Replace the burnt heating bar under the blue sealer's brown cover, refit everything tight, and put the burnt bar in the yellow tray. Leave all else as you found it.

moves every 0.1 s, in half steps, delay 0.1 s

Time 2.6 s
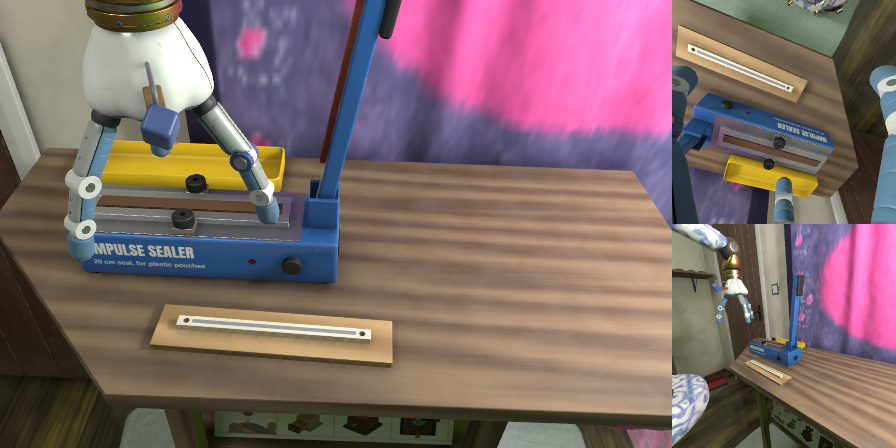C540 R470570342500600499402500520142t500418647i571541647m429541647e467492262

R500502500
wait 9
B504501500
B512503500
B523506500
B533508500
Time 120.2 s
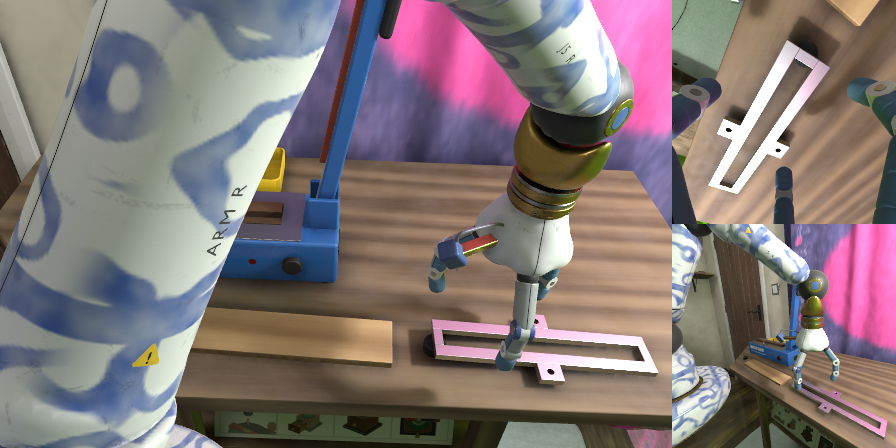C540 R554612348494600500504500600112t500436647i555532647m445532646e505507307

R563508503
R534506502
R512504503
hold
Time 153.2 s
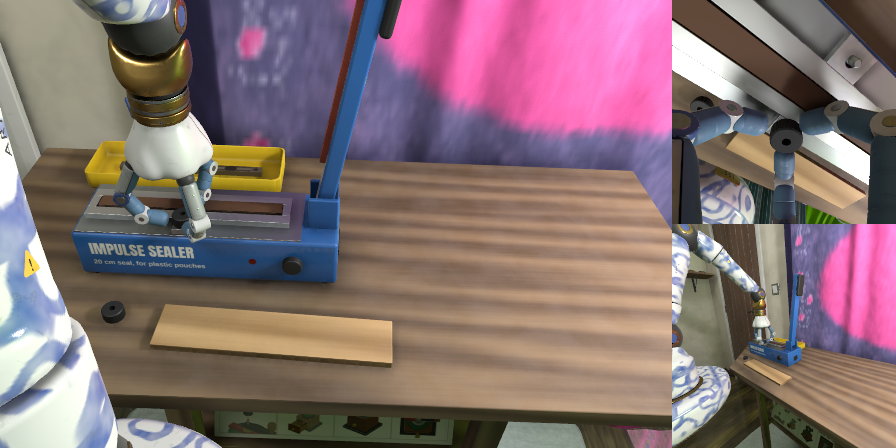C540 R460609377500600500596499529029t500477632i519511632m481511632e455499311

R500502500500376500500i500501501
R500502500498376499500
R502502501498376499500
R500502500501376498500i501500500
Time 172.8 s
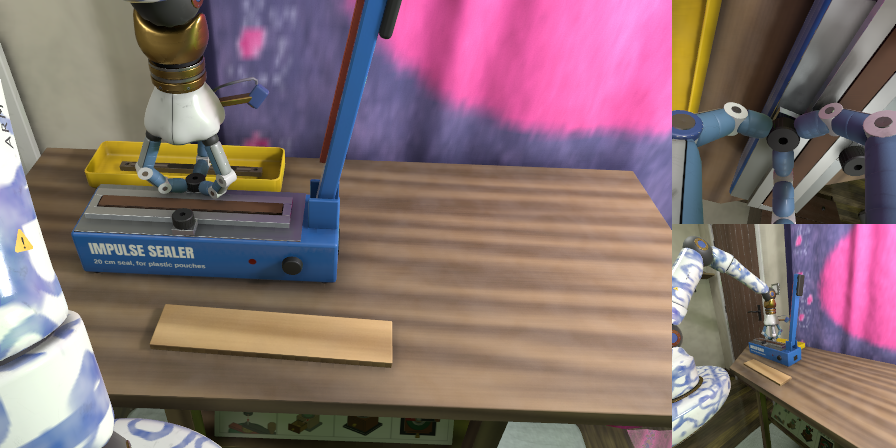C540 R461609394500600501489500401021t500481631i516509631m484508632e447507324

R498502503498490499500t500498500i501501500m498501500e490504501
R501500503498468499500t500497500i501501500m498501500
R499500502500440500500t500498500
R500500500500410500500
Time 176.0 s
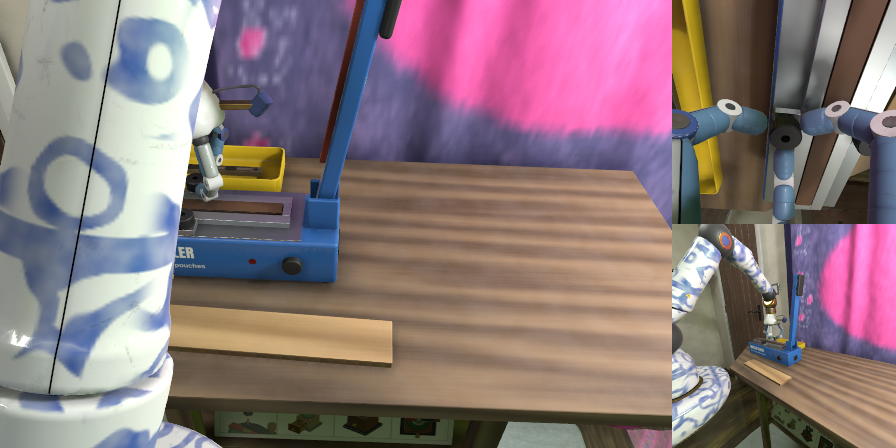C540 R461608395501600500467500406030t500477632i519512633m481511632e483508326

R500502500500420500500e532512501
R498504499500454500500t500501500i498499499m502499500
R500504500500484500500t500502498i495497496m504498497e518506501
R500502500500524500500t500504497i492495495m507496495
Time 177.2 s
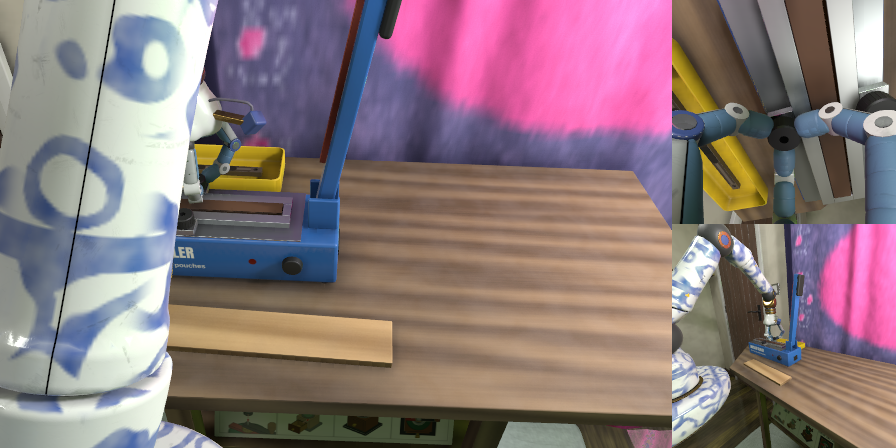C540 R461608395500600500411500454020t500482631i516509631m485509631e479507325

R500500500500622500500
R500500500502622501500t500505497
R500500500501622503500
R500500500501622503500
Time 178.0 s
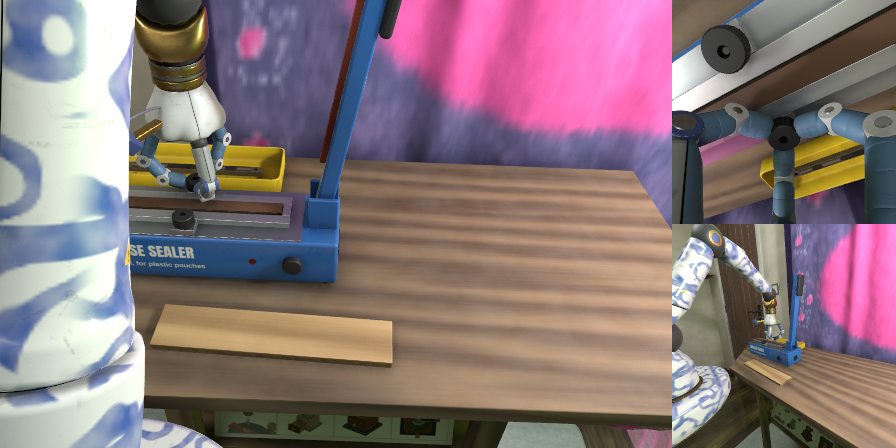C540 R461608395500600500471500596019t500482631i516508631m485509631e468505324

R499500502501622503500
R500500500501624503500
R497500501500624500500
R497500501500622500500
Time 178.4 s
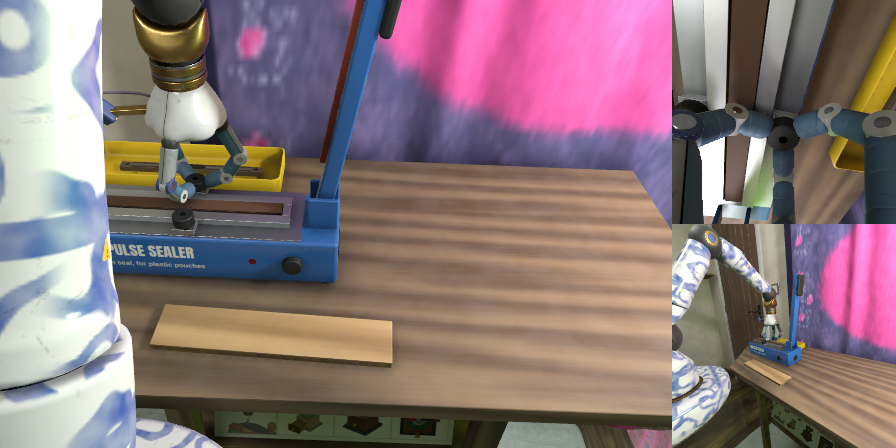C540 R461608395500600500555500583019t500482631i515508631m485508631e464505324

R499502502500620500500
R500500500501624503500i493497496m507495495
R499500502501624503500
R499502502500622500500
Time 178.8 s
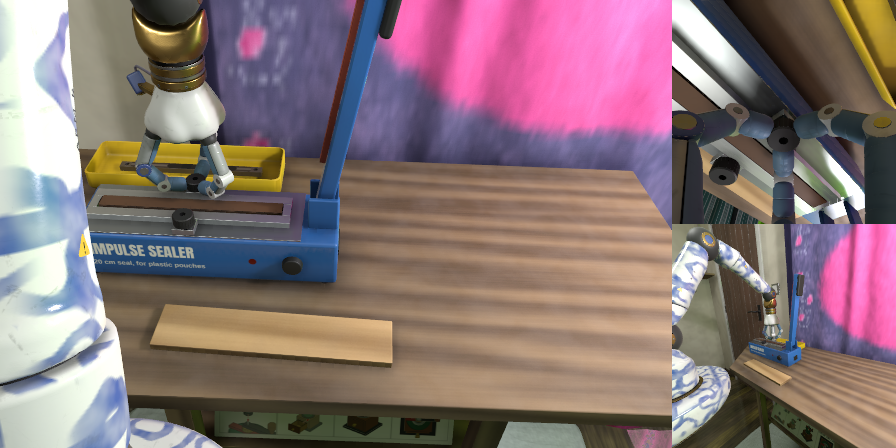C540 R461608395500600500599500511020t500482631i515509632m484508631e459505324

R499502502500622500500
R499502502500622500500
R500502500499622502500t500504498m508495495
R499502502499622502500
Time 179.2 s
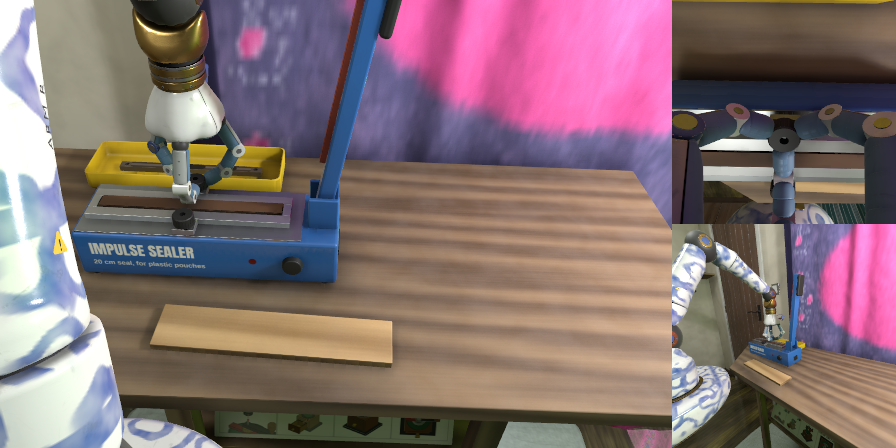C540 R461608395500600500572500431019t500483631i515510632m484509631e454506324

R499502502499620502500i494495496
R499502502500604500500
R500502500500580500500e467508496
R500502500500546500500t500503498i493496496
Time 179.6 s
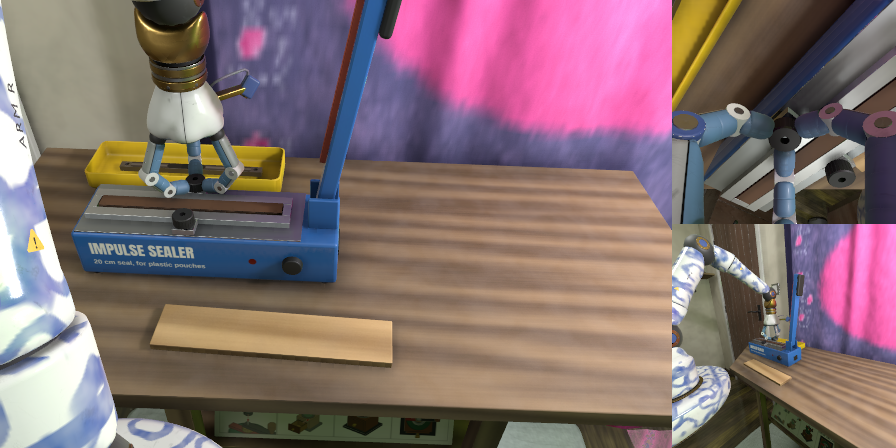C540 R461608395500600500502500400019t500483631i516509632m485509631e448507324

Rm506495496
Rm505495496
R499502502498500499500i493497496
hold
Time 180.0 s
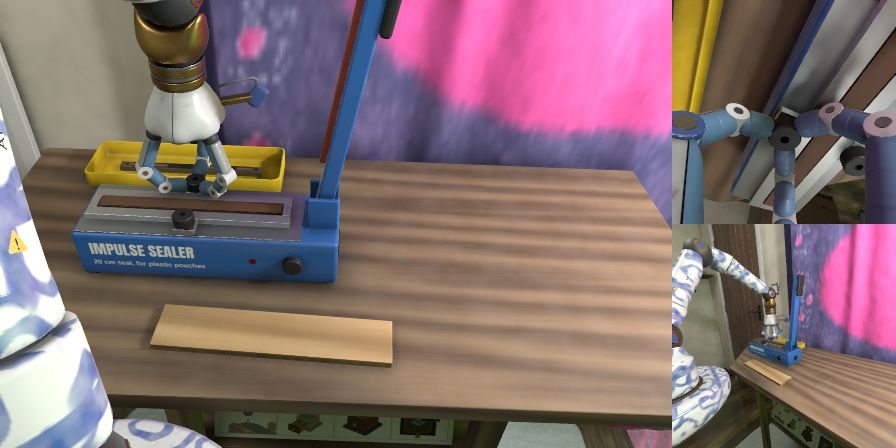C540 R461608395500600501489501401020t500482631i516509632m485509631e446508324

hold
R500502500500496500500t500502498i494497497m504496497
R500502500500494500500t500501499i498499499m501499499e494500499
R500502500500494500500t500499500i501500500m499500500e489502498
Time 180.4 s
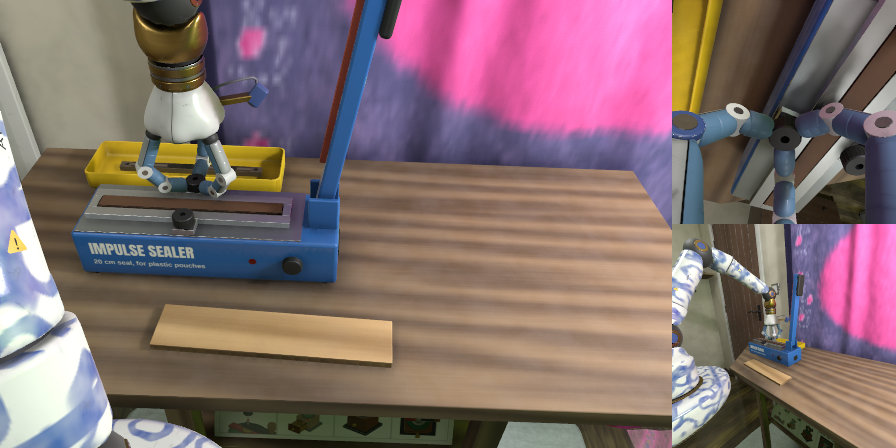C540 R461608395500600500489500401020t500482631i516509632m485509631e446508324

R499502502500488500500t500499500i501501500m499501500e491502499
R500502500500466500500t500498500i501501500m499501500
R500502500498440499500t500497500i502501500m498501500
R501502498498410499500i502500499
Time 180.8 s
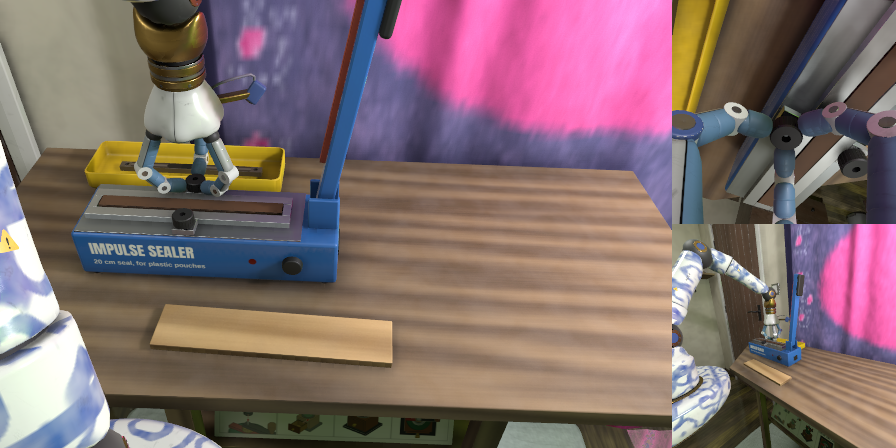C540 R461608395500600500506500400024t500480631i518511633m483510632e446508324

R500502500501390498500
R501502498501382498500i501500500
R501500498500378500500t500499501m499501501
R502502501500378500500m498501501
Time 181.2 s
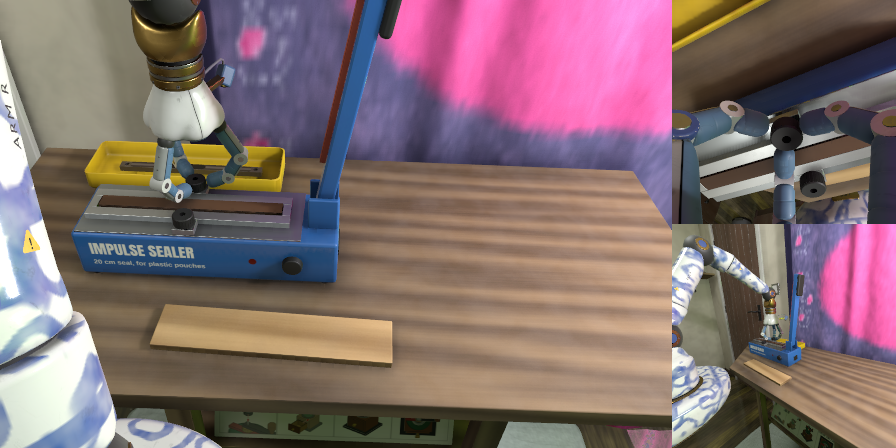C540 R461608395501600500574500432028t500478631i520511632m482511632e451506324

R502502501500378500500t500499501
R500502500501378498500
R500502500501378498500
R500502500500378500500
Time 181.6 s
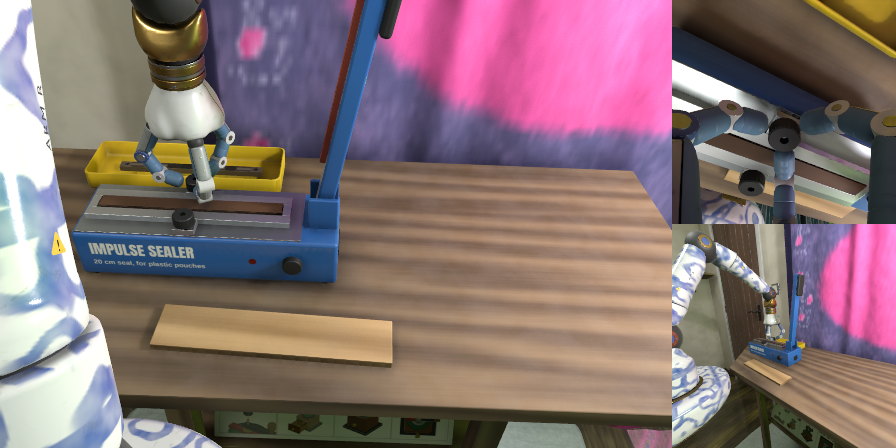C540 R461608395500600500599500514030t500477632i520511632m480512633e457505324

R500502500498380499500
R500500500499378497500
R501502498501378498500
R501502498500380500500
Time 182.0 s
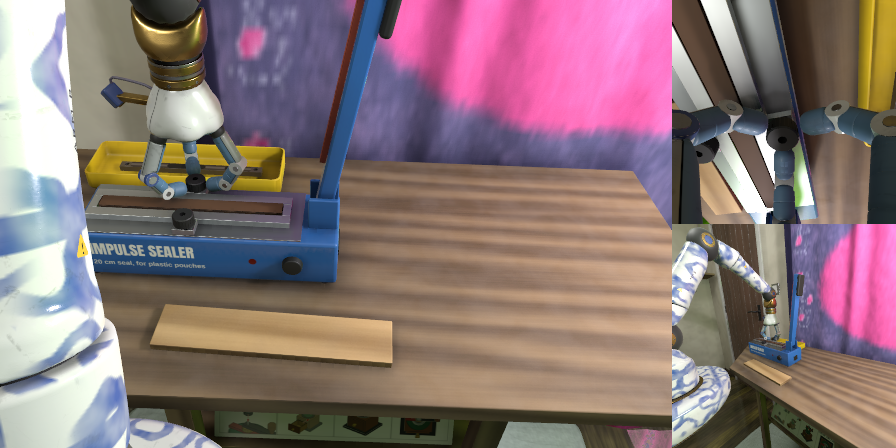C540 R461608395501600500554499584030t500477632i520511632m480512633e462505324

R500502500498378499500
R499502502498380499500
R500502500500378500500
R501502498500378500500
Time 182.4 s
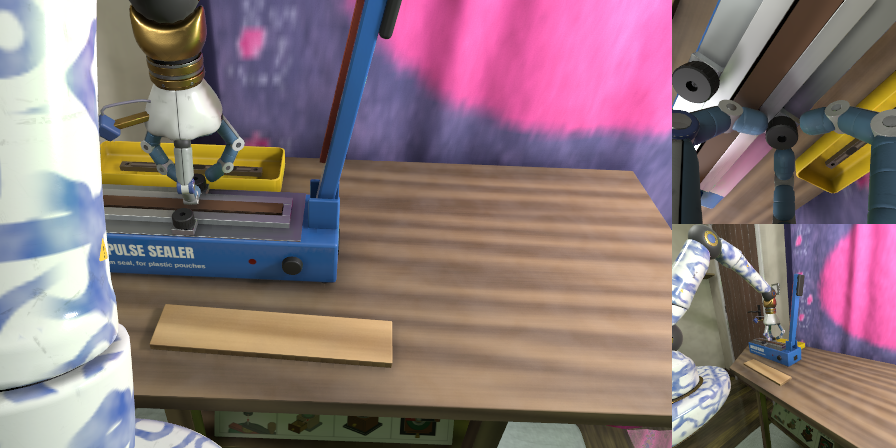C540 R461608395500600500471500596030t500477632i520511632m480512633e467505324

R501502498501376498500
R500504500499378497500
R500502500499380497500
R500502500498378499500
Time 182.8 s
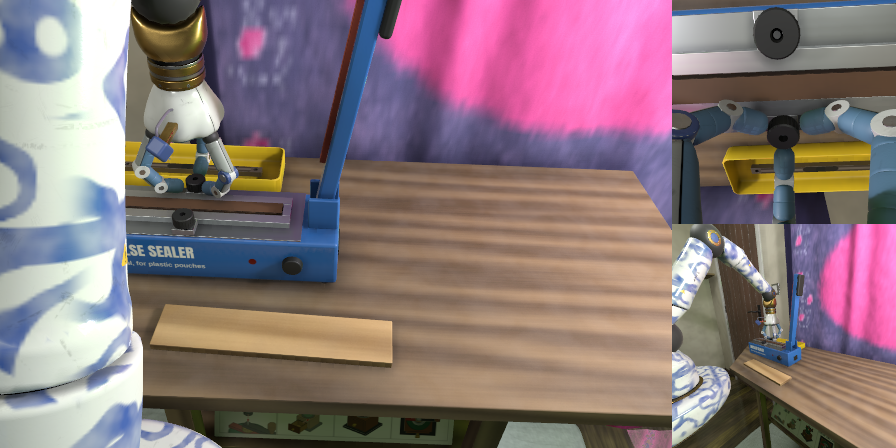C540 R461608395500600500408500539030t500477632i520511632m480512633e472505324

R500502500500378500500
R500502500500378500500
R500502500498378499500
R500504500499380497500
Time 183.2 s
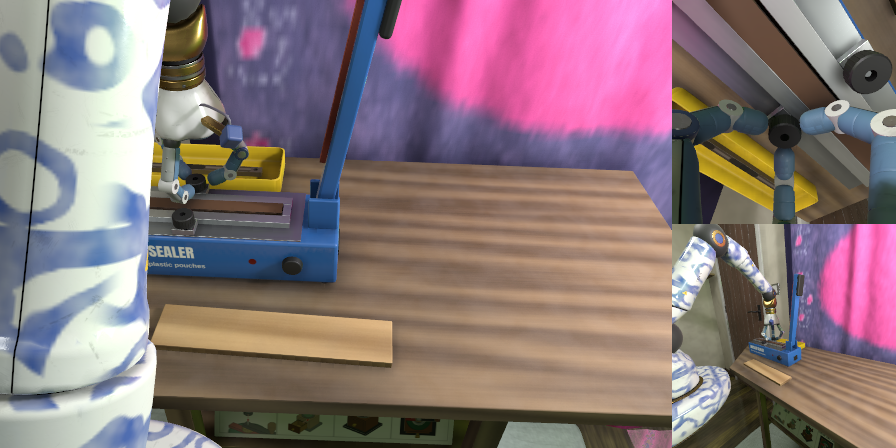C540 R461608395500600500411500454030t500477632i520511632m480512633e477507325

R500504500501378498500
R501502498500380500500
R501502498498384499500t500503500i498499500m502498500e537510501
R500504500498398499500t500505500i496498500m504497500
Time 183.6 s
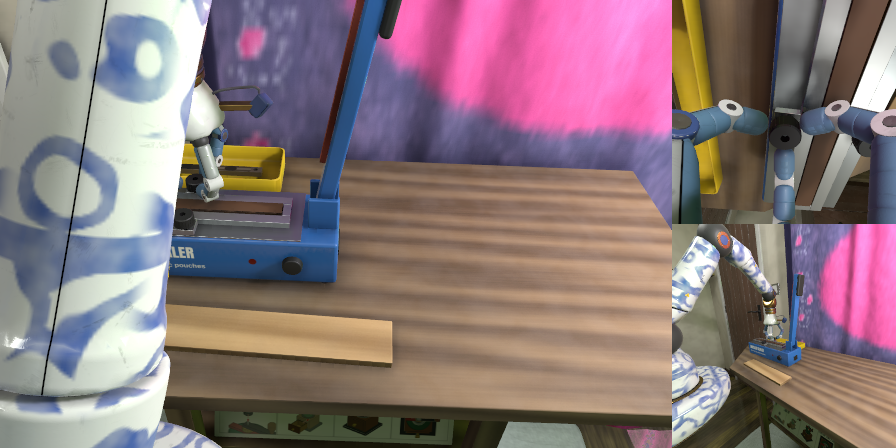C540 R461608395500600500467500406030t500477632i520511632m480512633e481508325

R500504500500418500500
R500504500500452500500t500501499i497499499m503499498e525508501
R500504500500484500500t500503497i495496496m506497496
R500502500500524500500t500505497i493495495m508496495
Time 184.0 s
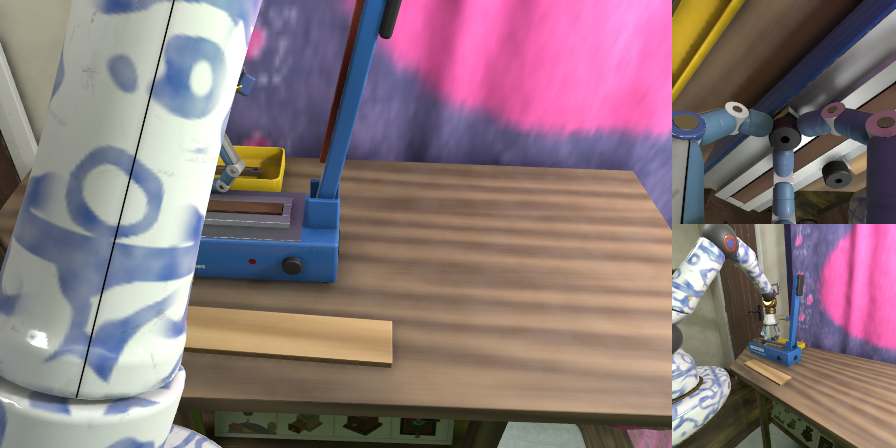C540 R461608395500600500526500403022t500481632i517510632m483509632e489511327

R500502500502560501500m507497496
R500500500502592501500t500505498i492496496m507496496
R500500500502612501500m507496496
R500500500500620500500t500506497i491496495m508495495
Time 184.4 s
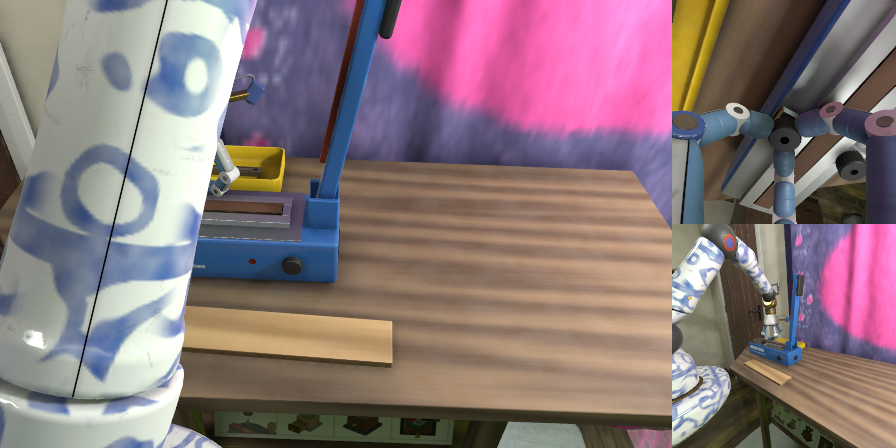C540 R461608395500600500478500402020t500482632i517509632m485509631e484508326

R500500500499624502500
R500502500501624503500
R500500500502624501500
R498500499500624500500
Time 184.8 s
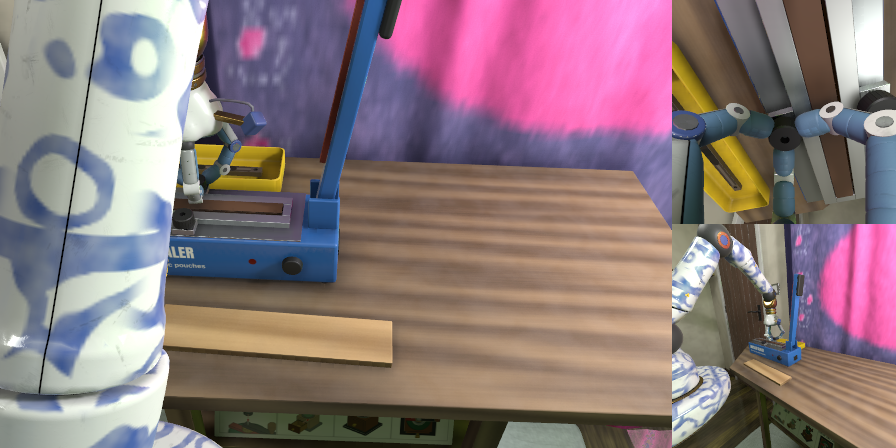C540 R461609395500600500410500455020t500482632i516509632m485509632e478507325

R500500500500624500500
R498500499502626501500t500505497m507496496
R498500499502624501500
R497502501501626503500i492496495
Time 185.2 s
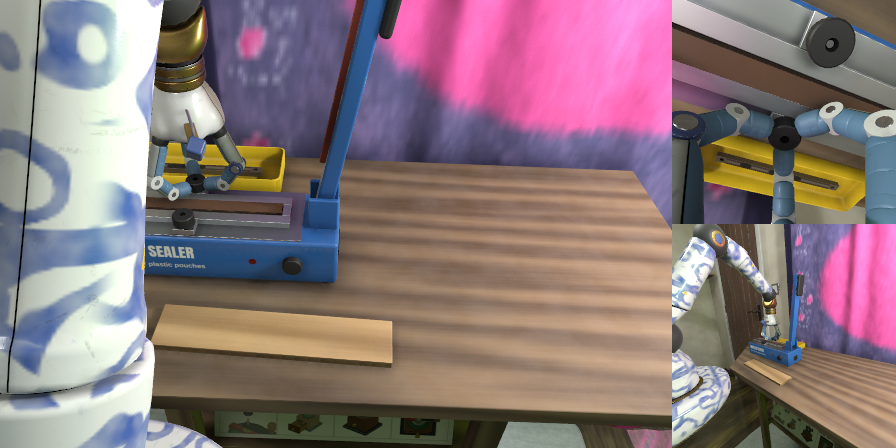C540 R461609395500600500409500541020t500482632i516509632m484509632e472506324

R499502502501626503500i493497496
R499500502499624502500t500505497m506496496
R499500502499624502500m507496496
R497502501500626500500
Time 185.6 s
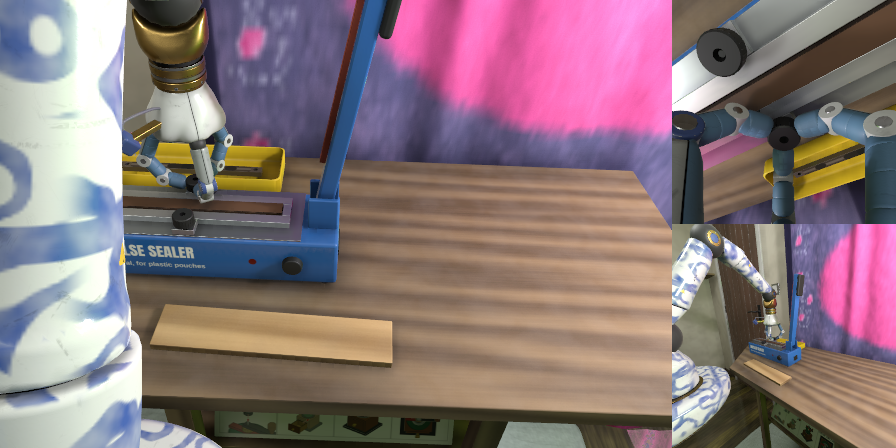C540 R461609395500600500475500597020t500482632i516509632m484508632e467505324

R497502501502624501500
R499502502502624501500
R499500502500622500500
R499502502500604500500
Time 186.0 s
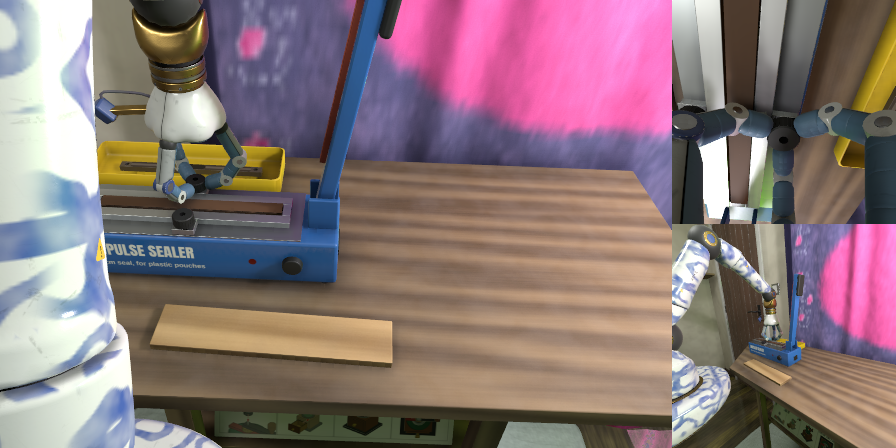C540 R461609395500600500559500580020t500482632i516508632m484509632e462505324

R499502502500580500500
R499502502502546501500
R499502502
R500500500500502500500t500504498i494499497m505494495
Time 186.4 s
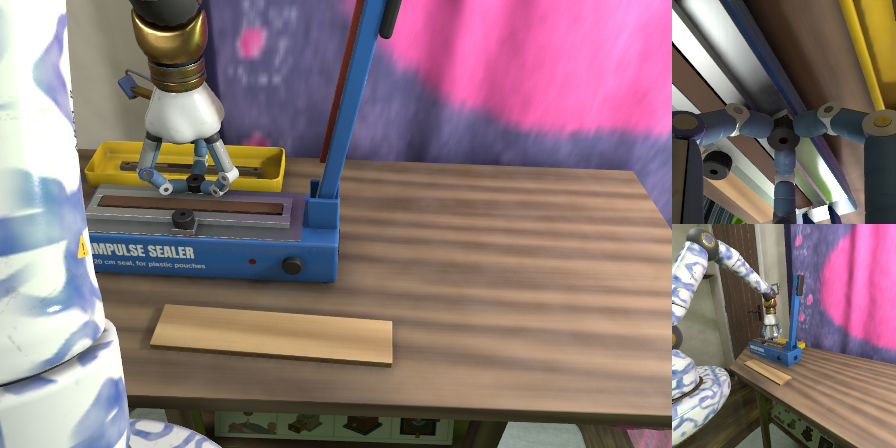C540 R461609395500600500590500543020t500482631i516508631m485510632e460505324

hold
R499502502i494500497
R499502502500506500500t500506497i491498495m508492494
R500502500500532500500t500514491i482492486m517487485
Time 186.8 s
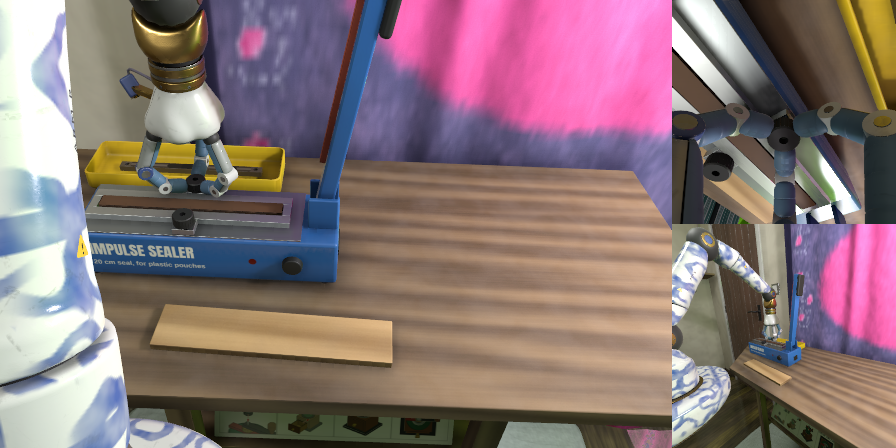C540 R461609395500600500590500543020t500482632i516508632m484510632e460505324

R500502500500560500500t500521484i474487475m526482473
R499500502500576500500t500522483i473487473m526482471
R499500502500580500500i472487473m526481471
R499500502502580501500
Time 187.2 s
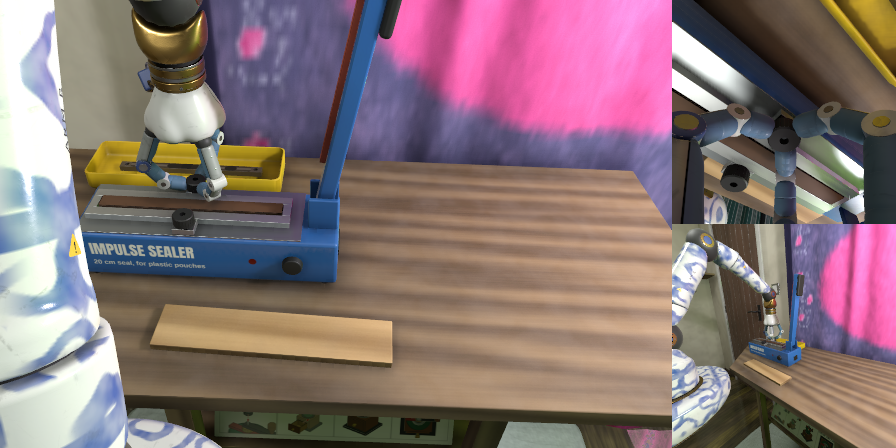C540 R461609395500600500600500509019t500483631i516508631m485510632e458506324

R499500502502578501500m526480471
R500500500499580502500
R500500500499580502500
R500500500500580500500
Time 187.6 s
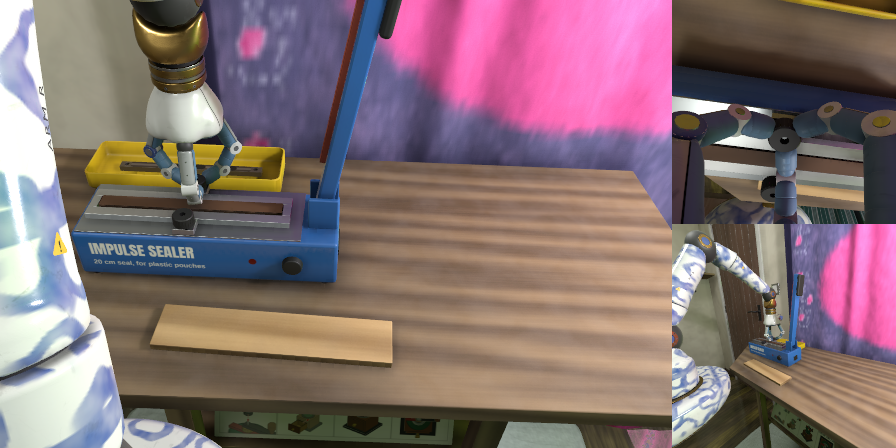C540 R461609395500600500585500447019t500483632i516508631m485511632e454506324

R499502502500580500500
R499502502500580500500
R500502500500578500500
R500502500500568500500i471488473m525479471
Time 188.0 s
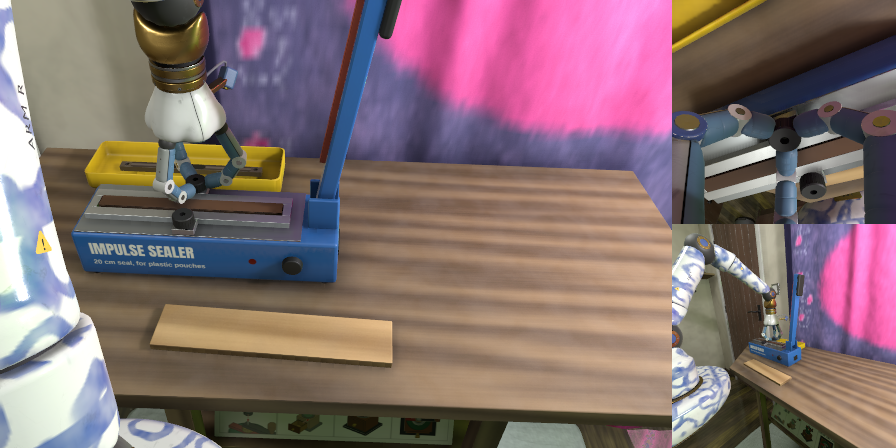C540 R461609395500600500544500410019t500484632i516508631m486511632e450507324

R499502502499552502500
R499502502499538502500
R499502502500528500500
R500502500500518500500m524478471
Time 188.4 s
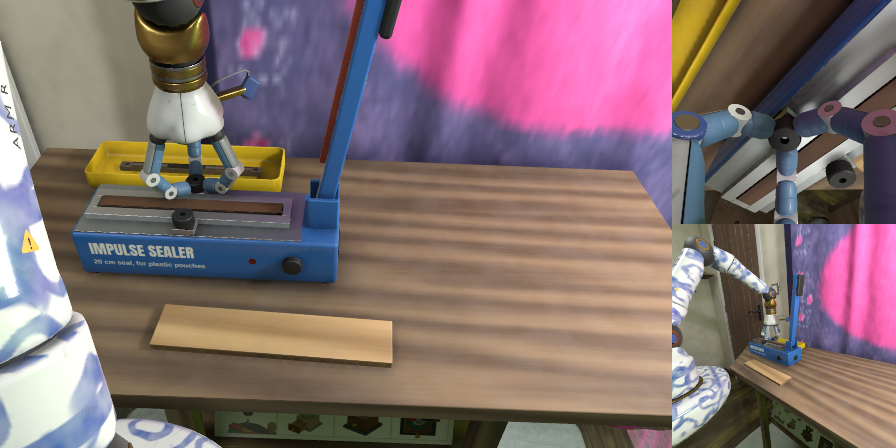C540 R461609395500600500512500401019t500484632i516508631m486511632e448508324

hold
hold
Rt500517487i475491480m522483478
Rt500506496i490497495m508492494
Rt500499500i500500501m500500501
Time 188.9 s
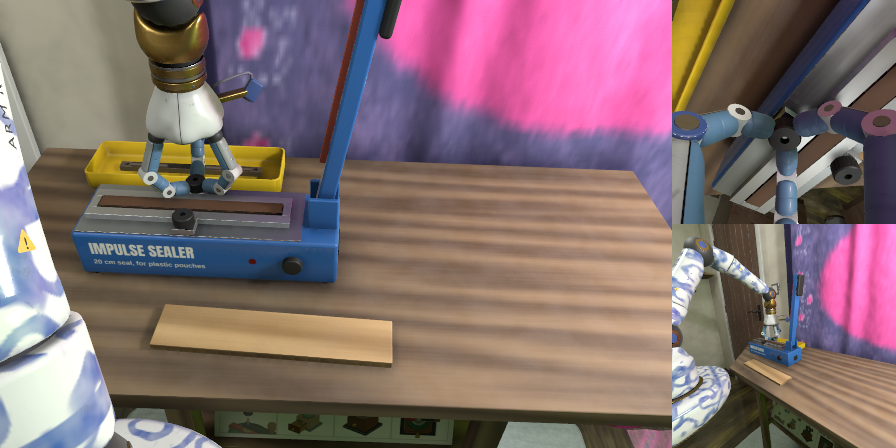C540 R461609395500600500507500400019t500483632i516507631m486511632e448508324

Rt500498500i501500500m499500500
R500502500t500498500i501501500m498501500
Rt500498499i501502499m498500499
Rt500494500i504504500m495502500
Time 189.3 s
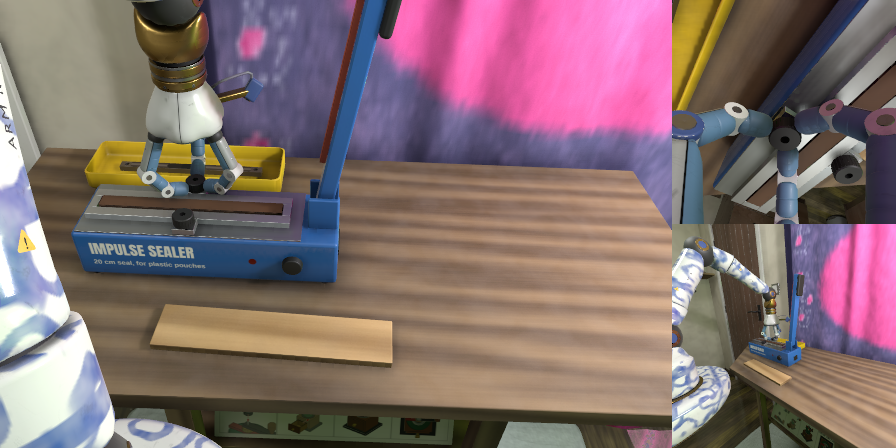C540 R461609395500600500506500400024t500481632i519508632m484513632e448508324

Ri505505500m494501500
R500502500t500496501i503503501m495500500
hold
R500498500i499500500
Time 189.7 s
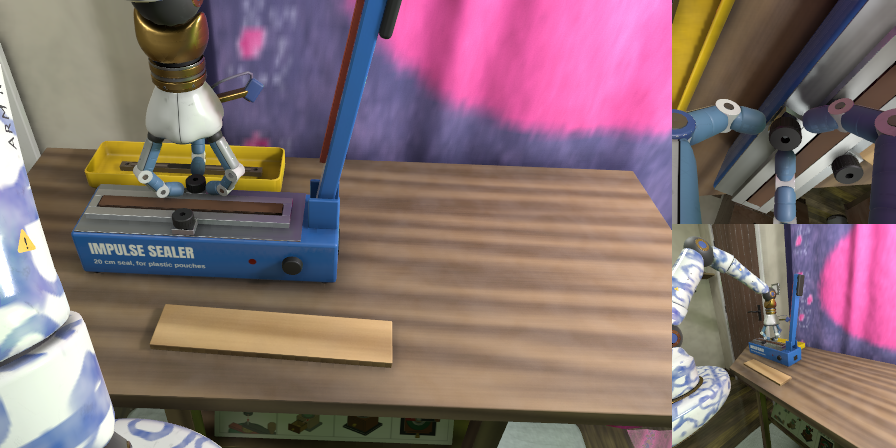C540 R461609395500600500506500400034t500475632i522512633m479513632e448508324

R499476497500494500500i499500500
R500456493500482500500
R500464477500446500500
R498488461500410500500
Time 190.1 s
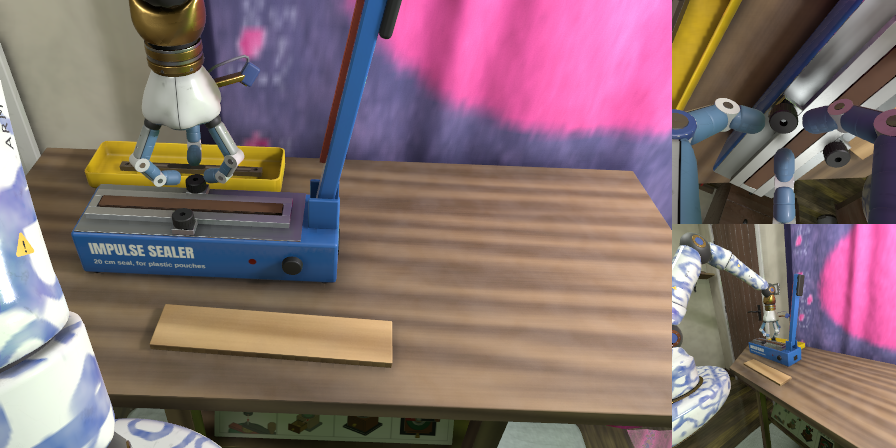C540 R461602393500600500523500403034t500475633i522512632m478513632e450504320

R500500453501390498500
R498502452501386498500
R498500452499384497500
R498502457498390499500
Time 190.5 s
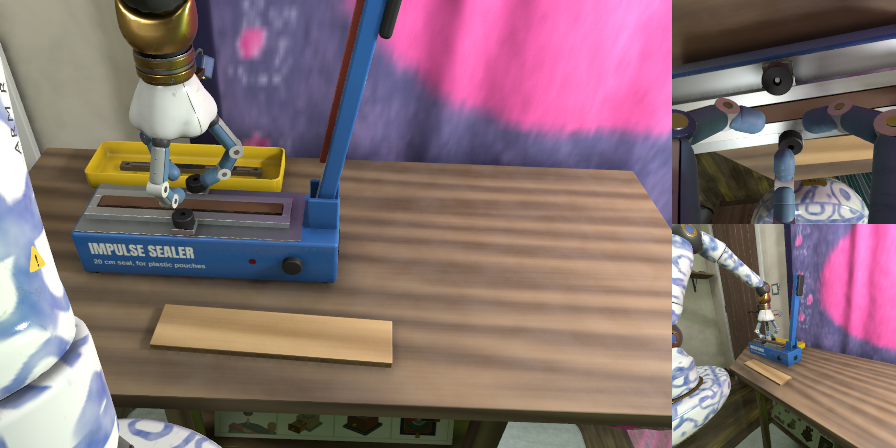C540 R461602383500600501586500449034t500475633i522512632m478513632e456499312

R498506464498410499500
R499512474500434500500
R498510485500464500500
hold
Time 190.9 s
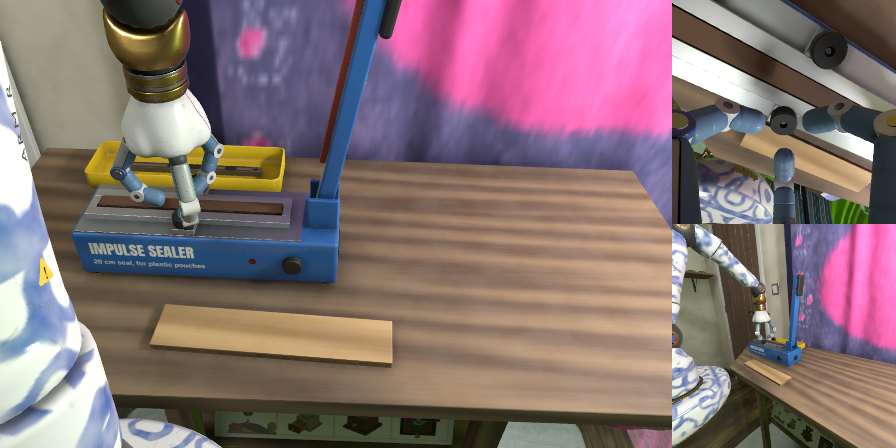C540 R461603377500600500600500497034t500475633i522512632m478513632e459497308

R500502500
hold
R502504501
R501516498
R501530498
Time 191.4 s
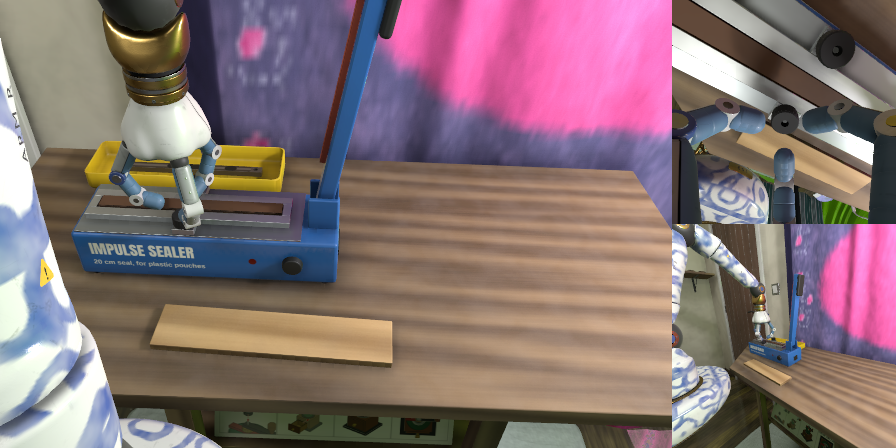C540 R461603377500600500600500497034t500475633i522512632m478513632e459498308

R501532498
R500524500
R501514498
hold
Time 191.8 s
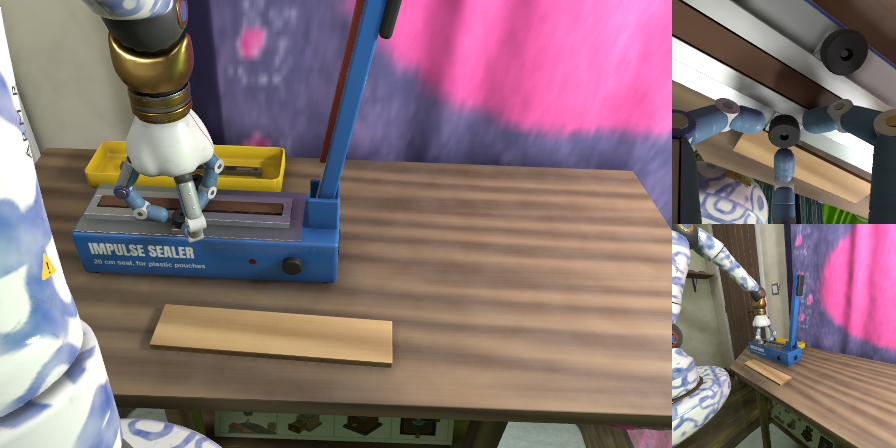C540 R461608377500600500600500497034t500475633i522512632m478513632e458498310

hold
Rt500503500i498499500m502499500
Rt500505500i496498500m504498500
Ri496498500m504498500
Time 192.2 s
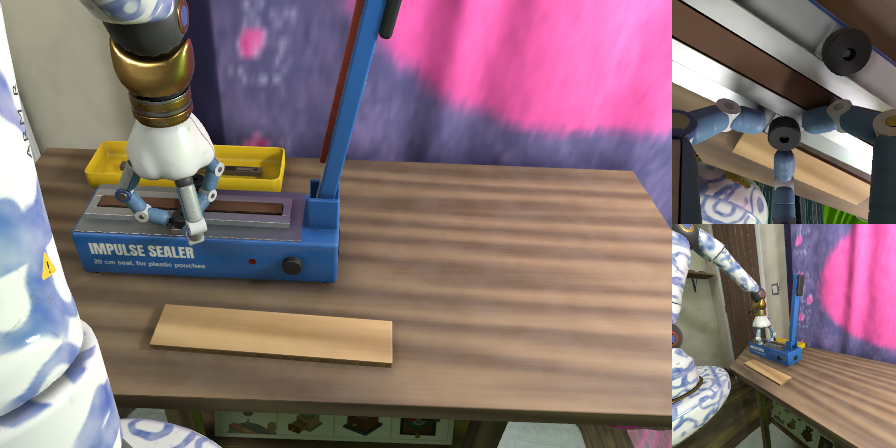C540 R461609377500600500600500497032t500477633i521512632m479512632e458499311

Rt500504500i496498500m504497500
Rt500503500i496498500m504497500
Rt500503500i498499500m504497500
Rt500499500i499500500m501500500
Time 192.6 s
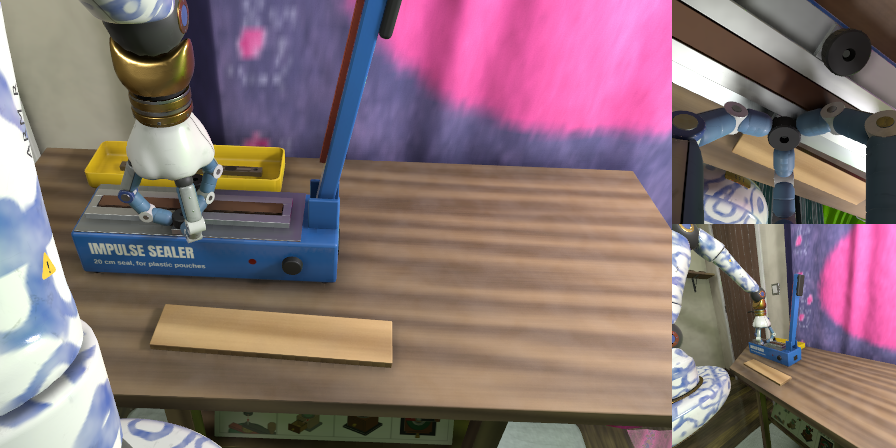C540 R461609377500600500600500497022t500481633i517510633m484509633e458499311

Rt500508494i487493491m512493491
Rt500515489i479488482m520488483
Rt500516488i478487480m521488481
R500502500500502500500t500517488i477487480m522487481
R500502500500514500500t500519486i475485476m524486477
